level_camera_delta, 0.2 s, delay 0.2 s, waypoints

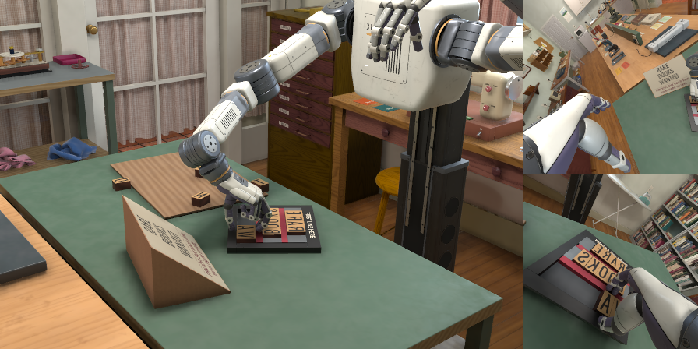R -31 708 1444, 0 100 0, 100 0 4, 48, tips 14 15 125, 24 79 126, 6 78 126, -10 41 62, -22 40 56. L 245 244 1220, 0 100 0, 80 0 60, 96, tips 15 12 123, 21 -106 124, 4 -106 125, -13 -107 122, -28 -104 102. Base. Camera 744, 0 37 93, 100 -1 0

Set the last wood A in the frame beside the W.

R500496499500500501501t500500500i500500500m500502500r500499500l500500500 L500501500 B500500500
